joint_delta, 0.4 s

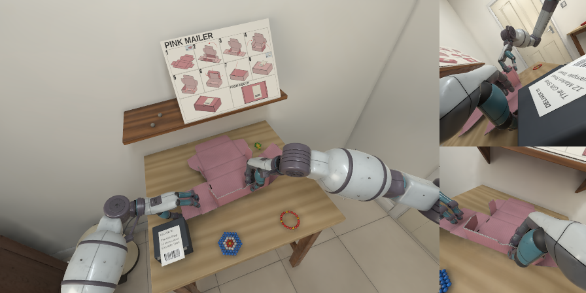R joints 75 44 -53 119 45 -75 64, 686 -74 873, -9 30 -95, 100 6 -7, 0, tips 21 47 151, 29 64 153, 6 66 152. L joints 66 46 -38 84 123 -71 -80, 711 193 826, 1 -54 -84, 0 84 -54, 70, tips 22 -13 153, 30 -103 155, 6 -103 154. Torso joints 412. Base. Camera 293 122 1551, 68 -16 -71, -33 -94 -11

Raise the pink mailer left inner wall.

R502499500498503499498500t503523491i500485493m501495498 L504490487512490520513499t500500500i500500500m500500500 B500500500
